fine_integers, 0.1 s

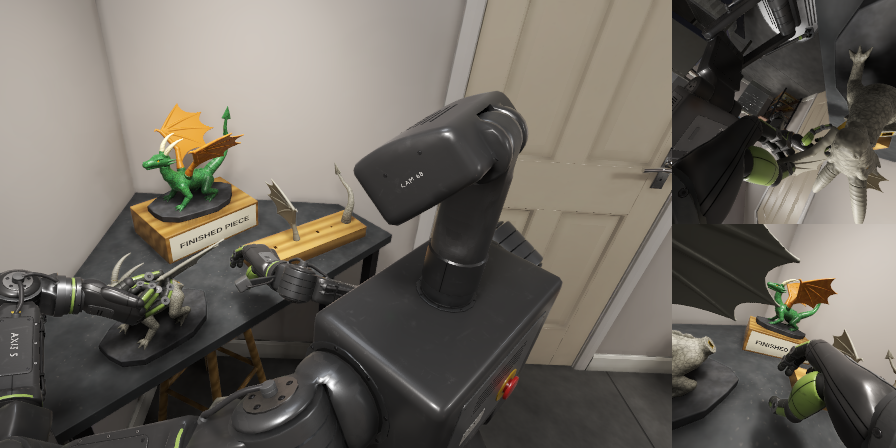R 539 -56 91, 56 12 -82, 80 -34 50, 40, tips 15 19 124, 23 74 125, 6 74 125, -10 40 66, -21 39 60. L 506 137 202, 25 -97 0, 81 21 55, 5, tips 15 -35 125, 24 -55 126, 6 -54 126, -10 -43 56, -22 -42 51. Base. Camera -136 379 771, 56 -62 -55, -71 -70 8
53910,-5577,9054,22465,16440,8026,3966,1507,1948,12415,2342,7432,12522,597,7398,12539,-1009,4033,6628,-2140,3919,5969,50608,13690,20234,12976,9297,-5747,467,1486,-3523,12499,2431,-5544,12595,581,-5436,12553,-1000,-4312,5554,-2179,-4181,5087,0,0,0

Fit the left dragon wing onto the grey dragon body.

53924,-5575,9049,22446,16468,8039,4007,1520,1945,12412,2342,7494,12520,595,7412,12544,-1016,4041,6685,-2069,3872,5935,50822,13679,19792,12982,9290,-5748,0,1767,-4787,12147,2213,-4652,12273,551,-4929,12320,-1014,-4341,5536,-2138,-4179,5085,-1,2,0
